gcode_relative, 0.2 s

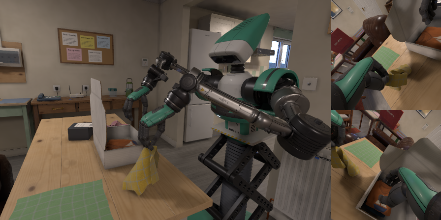R 535 -99 1006, 0 6 -100, 100 8 0, 42, tips 15 18 124, 21 75 125, 4 75 125, -13 75 122, -27 77 109. L 567 136 977, -3 -5 -100, -93 37 1, 0, tips 15 -47 121, 16 -60 126, 3 -56 125, -12 -51 121, -28 -54 109. Base. Camera 796 638 1205, -47 -86 -21, -88 47 3

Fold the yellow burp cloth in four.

T1 G91 G1 X4.0 Y9.2 Z-7.5 A0.5 B-0.3 C-1.3 S42.5
T2 G91 G1 X-0.4 Y12.6 Z-17.6 A-0.5 B0.1 C2.4 S0.0
